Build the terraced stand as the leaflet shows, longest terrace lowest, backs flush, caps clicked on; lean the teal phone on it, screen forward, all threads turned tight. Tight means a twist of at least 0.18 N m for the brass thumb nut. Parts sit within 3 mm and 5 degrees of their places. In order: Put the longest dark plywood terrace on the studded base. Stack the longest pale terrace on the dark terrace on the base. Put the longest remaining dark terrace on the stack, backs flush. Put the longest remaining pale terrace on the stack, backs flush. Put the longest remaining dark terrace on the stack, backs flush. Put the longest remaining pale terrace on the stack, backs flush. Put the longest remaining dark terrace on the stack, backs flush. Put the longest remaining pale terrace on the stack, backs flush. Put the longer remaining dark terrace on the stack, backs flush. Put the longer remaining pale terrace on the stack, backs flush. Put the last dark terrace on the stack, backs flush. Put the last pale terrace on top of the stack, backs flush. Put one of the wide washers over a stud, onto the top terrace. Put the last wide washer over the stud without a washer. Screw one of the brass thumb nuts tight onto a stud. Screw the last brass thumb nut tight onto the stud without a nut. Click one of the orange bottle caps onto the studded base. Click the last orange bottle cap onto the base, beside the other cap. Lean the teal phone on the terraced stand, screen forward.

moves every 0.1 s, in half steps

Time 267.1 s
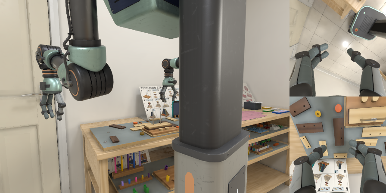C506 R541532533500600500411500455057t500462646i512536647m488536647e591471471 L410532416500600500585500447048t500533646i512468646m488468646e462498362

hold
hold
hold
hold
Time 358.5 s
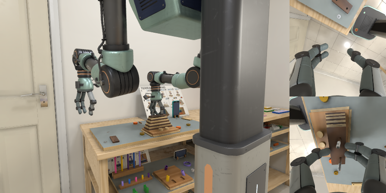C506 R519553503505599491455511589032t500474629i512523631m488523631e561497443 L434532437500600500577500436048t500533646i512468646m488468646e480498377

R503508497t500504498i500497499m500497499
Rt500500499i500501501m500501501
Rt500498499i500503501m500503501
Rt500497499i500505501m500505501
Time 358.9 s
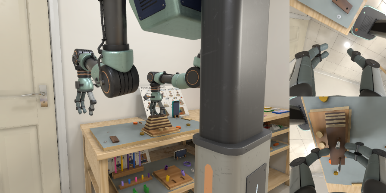C506 R519554503505599491455511589034t500473629i512524631m488524631e561497443 L434532437500600500577500436048t500533646i512468646m488468646e479498377

Rt500496500i500505501m500505501
Ri500504500m500504500
Rt500499501
Ri500501499m500501499
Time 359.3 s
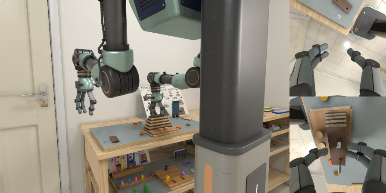C506 R519554503506599490455511588043t500469629i512529631m488529631e562497443 L434532437500600500577500436048t500533646i512468646m488468646e480498377

Ri500500499m500500499
hold
hold
R501476498
R503452500
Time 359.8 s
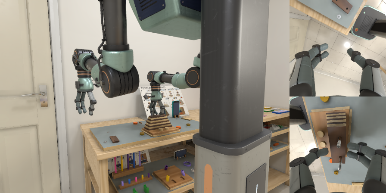C506 R519551503506599490455511589042t500470629i512529630m488529631e562497443 L434532437500600500577500436048t500533646i512468646m488468646e480498377

R507434504
R517426514500502500500t500501500
R538440536502506501500t500503499i500498499m500498499
R558462556504510501500t500501500i500500501m500499500
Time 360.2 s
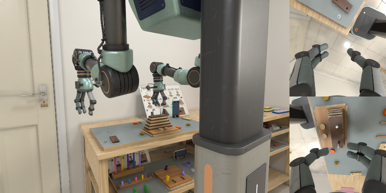C506 R524538508505600492457510590040t500471629i512528630m488528630e565496448 L434532437500600500577500436048t500533646i512468646m488468646e480498377

R570478566504512501500t500502500i500498500m500498500
R573484572504514501500t500500501i500499500m500499500
R570488569504516501500i500499500
R568488568506516502500t500499500
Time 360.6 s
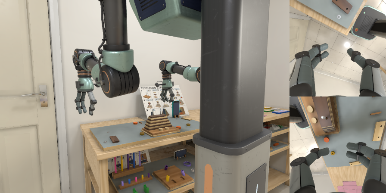C506 R539535524503600494467507594039t500472630i512528630m488527630e579492460 L434532437500600500577500436048t500533646i512468646m488468646e479498377

R571488567506514502500
R571488567506514502500
R570488566506514502500
R567490563506514502500
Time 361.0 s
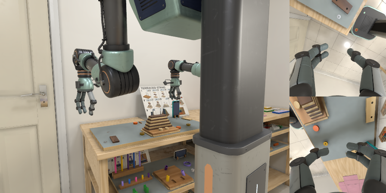C506 R555533539501600498477502597039t500471629i512528631m488527630e591485469 L434532437500600500577500436048t500533646i512468646m488468646e480498377

R559490557506514502500
R547490544504512501500
R526492522503508500500
R508496507
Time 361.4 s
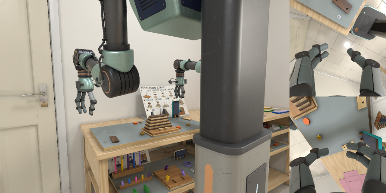C506 R563532547500600500485500599039t500471629i512528631m488527630e596480475 L434532437500600500577500436048t500533646i512468646m488468646e480498377

hold
R498498496
hold
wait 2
R500498494
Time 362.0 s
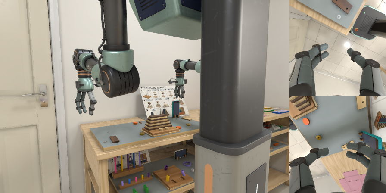C506 R563532547500600500485500599039t500471629i512528631m488527630e596480475 L434532437500600500577500436048t500533646i512468646m488468646e480498377

hold
hold
hold
B501497505
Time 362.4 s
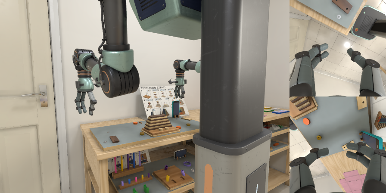C506 R563532547500600500485500599039t500471629i512528631m488527630e596480474 L434532437500600500577500436048t500533646i512468646m488468646e480498377

B504489518
B508478535
B511469551
B514463560
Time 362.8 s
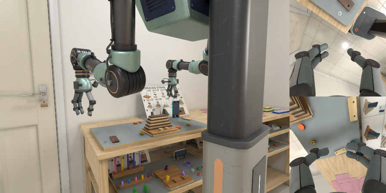C506 R548532557500600500473500596039t500471629i512528631m488527630e591480486 L433532433500600500584500446048t500533646i512468646m488468646e484498378

R504502504 B514462561
B513465557
B510473545
B507482530
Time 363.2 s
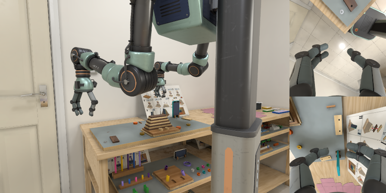C506 R529533570500600500459500591039t500471629i512528631m488527630e581480507 L434532430500600499591500459048t500533646i512468646m488468646e493498383

hold
R500494493501500502500
hold
hold
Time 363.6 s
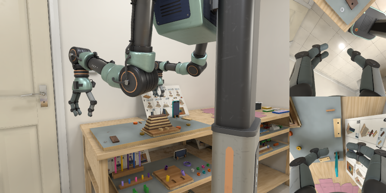C506 R527532569500600500458499591039t500471629i512528631m488527630e580480509 L434532428500600500592500460048t500533646i512468646m488468646e494498383

hold
hold
hold
hold
